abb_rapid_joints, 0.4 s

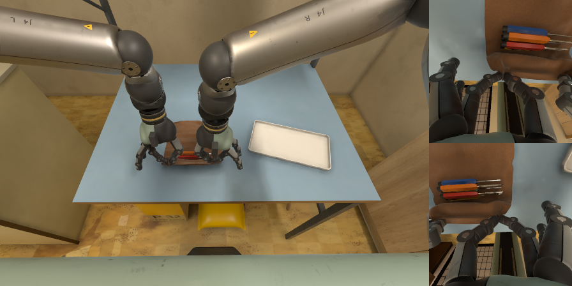R joints 114 11 -114 114 -60 16 -77, 415 1 77, -4 4 -100, -1 -100 -4, 0, tips 0 -12 145, 23 78 145, 0 4 146, -23 78 145. L joints 113 31 -118 116 -67 24 -98, 415 137 76, -23 -4 -97, 1 -100 4, 0, tips 0 13 146, 23 -78 145, 0 -4 147, -23 -77 145. Torso joints 677. Base. Camera 127 0 572, 57 -1 -82, -1 -100 0
T_ROB_R: MoveAbsJ [114.4,10.8,-114.3,114.0,-60.3,15.7,-77.3], vmax, fine, tool0;
T_ROB_R: g_MoveTo 0.0;
T_ROB_R: Set_thumb [0.0,-12.1,145.2];
T_ROB_R: Set_index [23.0,77.9,144.8];
T_ROB_R: Set_middle [0.0,4.1,146.3];
T_ROB_R: Set_ring [-23.0,77.7,144.9];
T_ROB_L: MoveAbsJ [113.0,31.4,-118.1,115.8,-67.2,24.3,-98.0], vmax, fine, tool0;
T_ROB_L: g_MoveTo 0.0;
T_ROB_L: Set_thumb [0.0,13.4,145.9];
T_ROB_L: Set_index [23.0,-77.9,145.0];
T_ROB_L: Set_middle [0.0,-3.8,146.7];
T_ROB_L: Set_ring [-23.0,-77.2,145.0];
Set_torso [676.7];
Set_base [0.0,0.0,0.0];

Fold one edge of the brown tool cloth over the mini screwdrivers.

T_ROB_R: MoveAbsJ [112.9,9.2,-116.9,101.1,-60.8,24.5,-87.8], vmax, fine, tool0;
T_ROB_R: g_MoveTo 0.4;
T_ROB_R: Set_thumb [0.0,16.7,128.7];
T_ROB_R: Set_index [23.0,78.1,144.8];
T_ROB_R: Set_middle [0.0,-32.5,118.4];
T_ROB_R: Set_ring [-23.0,78.3,144.7];
T_ROB_L: MoveAbsJ [111.4,25.7,-120.5,100.8,-69.5,32.1,-108.0], vmax, fine, tool0;
T_ROB_L: g_MoveTo 0.3;
T_ROB_L: Set_thumb [0.0,-2.7,138.6];
T_ROB_L: Set_index [23.0,-77.9,144.9];
T_ROB_L: Set_middle [0.0,15.6,136.3];
T_ROB_L: Set_ring [-23.0,-77.3,144.9];
